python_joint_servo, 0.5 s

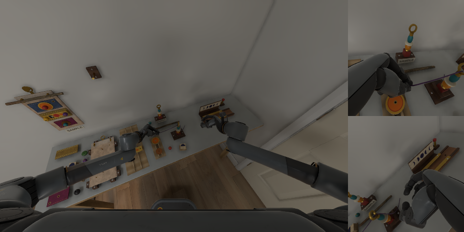R joints 13 69 -52 117 13 -26 135, 541 -162 174, 22 80 -55, 83 -45 -33, 6, tips 17 31 107, 25 62 109, 6 44 75, -13 40 67. L joints 16 55 -61 102 -8 -23 130, 528 111 80, 14 -71 -69, -94 -31 13, 0, tips 14 -42 123, 24 -49 125, 6 -45 63, -14 -42 56. Torso joints 758. Base. Head 0 50. Camera 127 0 729, 64 0 -77, 0 -100 0
right.servo_j([0.234, 1.200, -0.900, 2.039, 0.225, -0.450, 2.357])
right.gripper.move(0.006)
right.move_thumb(0.017, 0.031, 0.107)
right.move_index(0.025, 0.062, 0.109)
right.move_middle(0.006, 0.044, 0.075)
right.move_ring(-0.013, 0.040, 0.067)
left.servo_j([0.279, 0.952, -1.072, 1.773, -0.135, -0.393, 2.262])
left.gripper.move(0.000)
left.move_thumb(0.014, -0.042, 0.123)
left.move_index(0.024, -0.049, 0.125)
left.move_middle(0.006, -0.045, 0.063)
left.move_ring(-0.014, -0.042, 0.056)
torso.move(0.758)
base.move(0.000, 0.000, 0.000)
head.move(0.001, 0.871)

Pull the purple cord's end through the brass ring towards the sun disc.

right.servo_j([0.000, 1.261, -0.720, 2.224, -0.101, -0.818, 2.543])
right.move_thumb(0.017, 0.030, 0.108)
left.servo_j([0.276, 0.954, -1.069, 1.772, -0.136, -0.390, 2.260])
left.move_thumb(0.019, -0.054, 0.119)
left.move_index(0.023, -0.038, 0.119)
left.move_middle(0.006, -0.044, 0.064)
left.move_ring(-0.013, -0.042, 0.057)
head.move(0.002, 0.868)
